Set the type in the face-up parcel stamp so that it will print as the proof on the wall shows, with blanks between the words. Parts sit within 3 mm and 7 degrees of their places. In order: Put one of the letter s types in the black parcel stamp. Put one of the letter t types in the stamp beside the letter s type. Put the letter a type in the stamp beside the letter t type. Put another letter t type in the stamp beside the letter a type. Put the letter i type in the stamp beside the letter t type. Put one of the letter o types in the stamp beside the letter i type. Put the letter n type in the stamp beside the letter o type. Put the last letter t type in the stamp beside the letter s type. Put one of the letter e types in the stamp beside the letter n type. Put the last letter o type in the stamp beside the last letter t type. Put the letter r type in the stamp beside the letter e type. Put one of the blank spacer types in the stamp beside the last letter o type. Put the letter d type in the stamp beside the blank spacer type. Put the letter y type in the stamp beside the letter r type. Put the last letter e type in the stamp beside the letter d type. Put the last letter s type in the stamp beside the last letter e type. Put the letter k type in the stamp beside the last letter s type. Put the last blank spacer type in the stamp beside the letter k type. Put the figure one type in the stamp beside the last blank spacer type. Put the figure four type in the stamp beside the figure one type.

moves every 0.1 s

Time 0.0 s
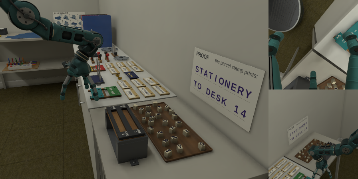C523 R445597454500600500588500547148t500416653i573542653m427542653e410514428

hold
R500500500500503500500t500506500i495497500m505497500
R499499500500507500500t500512500i490494500m510494500
R499498500500516499500t500511500i490494500m510494500
R500495500499527499500t500508500i491495500m509495500
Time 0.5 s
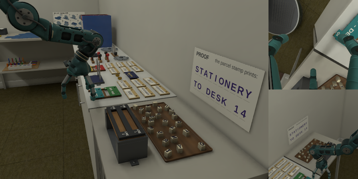C523 R445597454501600500593499537130t500427653i563537653m437537653e410515427

R503490500500538499500t500506500i491495500m509495500
R506484500500546500500t500505500i491495500m509495500
R511477497502552502500t500506500i491495500m509495500
R518469494504553504500t500507500i491495500m509495500
R523461487506552507500t500508500i490494500m510494500
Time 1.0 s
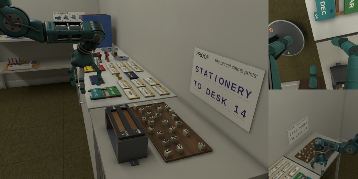C523 R451585453498600503586503449100t500438653i549528653m451528653e407518418

R526453479509549508500t500508500i490494500m510494500
R526448471511546509500t500508500i490494500m510494500
R523447466512542509500t500508500i490494500m510494500
R521447464512539509500t500508500i489494500m511494500
R519447464511535508500t500510500i489494500m511494500
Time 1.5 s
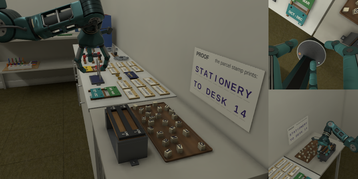C523 R463558438493596527525528407067t500451653i533519653m467519653e406520405

R516450470509529506500t500512500i495497500m505497500
R512455477507523504500t500512500i495497500m505497500
R508466486505515502500t500512500
R504477492502508501500t500507498i489494496m511494496
R502488497t500503500i499500500m501500500
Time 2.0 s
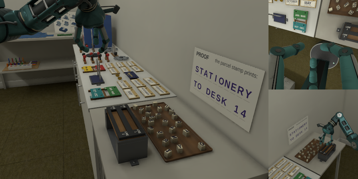C523 R467539429498593538495538408040t500468652i523513651m477513651e407519399

R501495499500501500500t500502500i502501500m498501500
hold
hold
B500500499
B500500493
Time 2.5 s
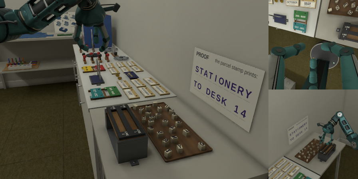C523 R468539429498592538494538408045t500469652i527515652m473515652e408519399

B500500481
B500500466
R500500499 B500500453
B500500443
B500500434
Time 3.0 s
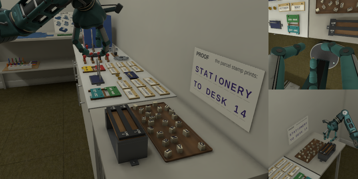C523 R472539412504593538480538410045t500469652i527515652m473515652e408519392

R500500499 B500500427
B500500422
B500500420
B500500420
B500500423
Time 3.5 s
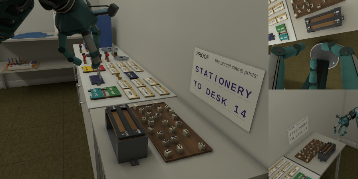C523 R472539379514592535456538419045t500469652i527515652m473515652e405519378

B500500427
B500500434
B500500442
B500500453
B500500465
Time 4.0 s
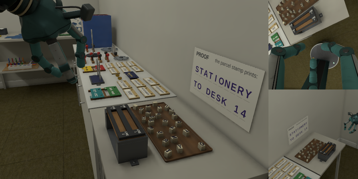C523 R466539355522592531440538430045t500469652i527515652m473515652e401519367

R500500501 B500500479
B501500492
R501500502 B509500499
B524500501
B539500501
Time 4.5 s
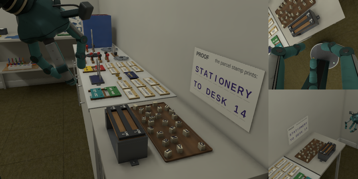C523 R470538352523592531438538431045t500469652i527515652m473515652e403519365

B551500500
B558500500
B561500500
B557500500
B549500500
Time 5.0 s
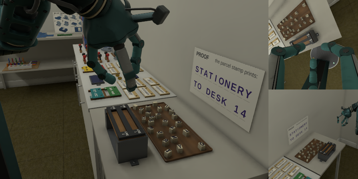C523 R501539346522593531438538431045t500469652i527515652m473515652e432519360

B537500500
B522500500
B507500503
B500500512
B498500528
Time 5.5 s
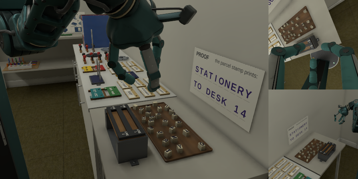C523 R508539347522592531439538430045t500469652i527515652m473515652e442519359

B499500545
R503501502 B500500558
R504501502500499500500 B501500567
B501500573
B500500575
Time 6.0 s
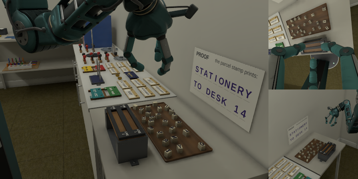C523 R515539373514592536457538418045t500469652i527515652m473515652e447519368

B500500573
B500500568
B500500559
B500500547
B500500532
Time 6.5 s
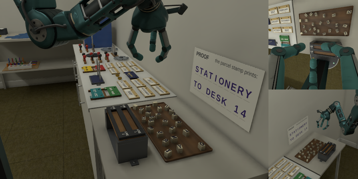C523 R515539398506592538476538411045t500469652i527515652m473515652e450519380

R500500499 B500500516
R499500498500501500500
hold
hold
hold
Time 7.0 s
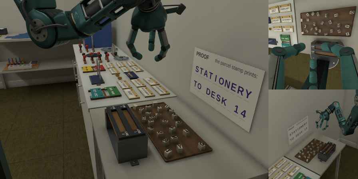C523 R515539399506592538477538410045t500469652i527515652m473515652e450519381

hold
hold
hold
R500506501500499500500
R501514504499498500500
R504527512496495501500
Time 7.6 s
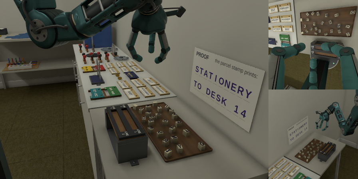C523 R515541400505593537478538410045t500469652i527515652m473515652e449519382

R507538519493492502500
R508550525489489502500
R508558527486487501500
R506562529483485500500
R505561529483485498500
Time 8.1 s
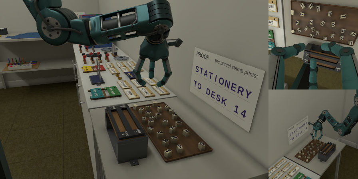C523 R518568412497598518496517402045t500469652i527515652m473515652e453518389

R503554526485486496500
R501545522489488496500
R500532514494493497500
R500520507497497498500
R500509502
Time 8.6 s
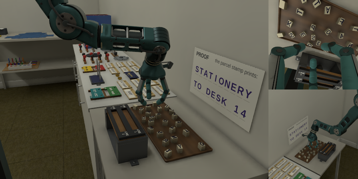C523 R519589421500600499514500401045t500469652i527515652m473515652e457516397

hold
hold
R500500500
R500501500
R500505500e500505499
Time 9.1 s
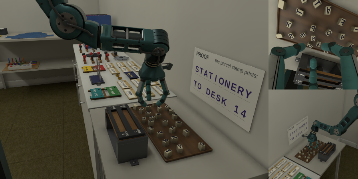C523 R519590421500600499514499401045t500469652i527515652m473515652e457516397

R500513499e500514500
R500520499e500521500
R500521500e500522500
R501516501e500518500
R500508501
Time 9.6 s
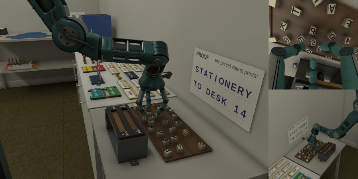C523 R519599421500600500514500401045t500469652i527515652m473515652e457525397

R500502500
hold
hold
hold
Rt500507500i493496500m496502500
Rt500509503i493496502
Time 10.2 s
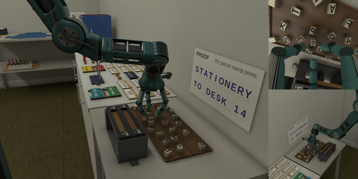C523 R519599421500600500514500401043t500471653i525515652m473516652e457525397

Rt500509502i493496501
Rt500513500i493496501
Rt500512498i492495500
Ri491495499
Ri492496498
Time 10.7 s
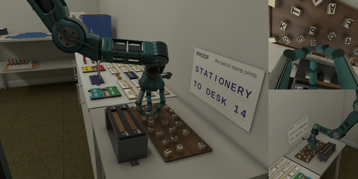C523 R519599421500600500514500401025t500489653i514508654m470518652e457525397

Ri495497499
hold
hold
R508504507
R516508513501499500500
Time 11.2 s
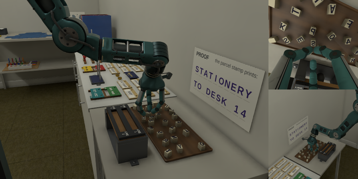C523 R520600422500600500514500401021t500489653i509505653m470518652e459524397

R515512512
R508515506
R502516502
R500513501500500499500
R499507500
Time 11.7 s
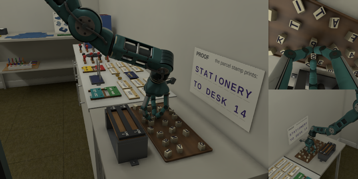C523 R524607425500600500514500401021t500489653i509505653m470518652e469518399

hold
hold
Rt500502500i499499500m503498501
hold
R500500500m504498501
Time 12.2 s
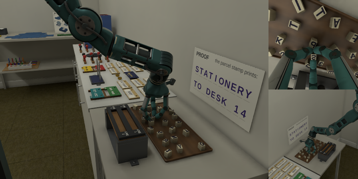C523 R524607425501600500514500401018t500491653i508505653m471517653e468518399

Rm505497500
Rm505497500
Rm506497499
Rt500502499i498499499m507496498
hold
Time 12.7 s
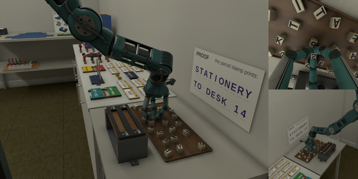C523 R524607425501600500514500401015t500491653i508505653m475514654e469518399

Rt500503498i497498498m507496497
Ri496498498
Ri496497497
hold
R500499500
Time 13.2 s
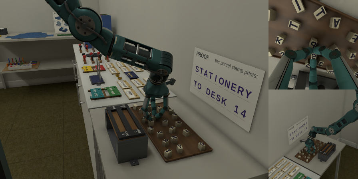C523 R524607425501600500514500401014t500491652i507504652m475514653e469518399

R500495500
R500490499500499500500
R499483498500494499500
R500477495499487496500
R500476488498473491500
